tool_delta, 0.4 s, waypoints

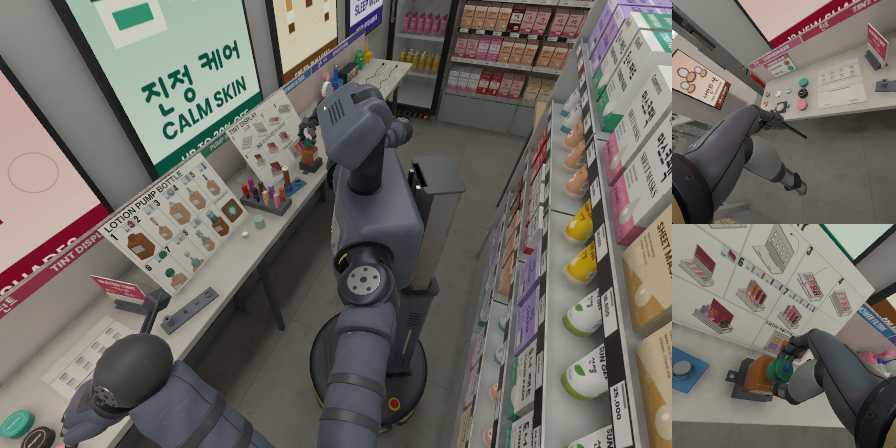R -145 778 1250, 0 100 1, -76 -1 65, 34, tips 15 22 124, 24 72 125, 6 71 125, -10 42 56, -22 42 51. L -333 547 133, 0 100 0, 100 0 7, 96, tips 15 12 123, 21 -106 124, 4 -106 125, -13 -107 122, -28 -104 102. Base. Camera 1731, -2 72 69, 100 3 0

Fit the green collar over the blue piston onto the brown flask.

R500500500500500538485t501514497i499492498m500495499r500500500l501499500 L500500500 B500500500
